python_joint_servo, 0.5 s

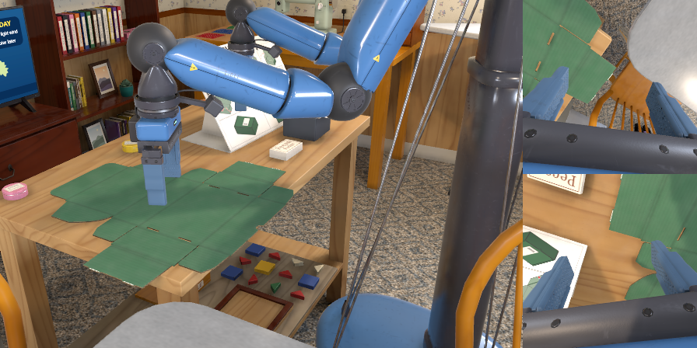R joints -5 6 109 0 -115 5, 456 -183 939, 0 0 -100, 0 100 0, 94. L joints 18 21 92 0 -113 -18, 527 362 960, 0 0 -100, 0 100 0, 94. Torso joints 757. Base. Camera 304 1138 1343, 7 -90 -42, -100 -8 -1
right.servo_j([-0.085, 0.097, 1.902, 0.000, -1.999, 0.085])
right.gripper.move(0.094)
left.servo_j([0.315, 0.359, 1.612, 0.000, -1.970, -0.315])
left.gripper.move(0.094)
torso.move(0.757)
base.move(0.000, 0.000, 0.000)

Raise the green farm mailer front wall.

right.servo_j([-0.140, 0.082, 1.862, 0.000, -1.927, -0.026])
left.servo_j([0.296, 0.349, 1.584, 0.003, -1.925, -0.470])
left.gripper.move(0.054)
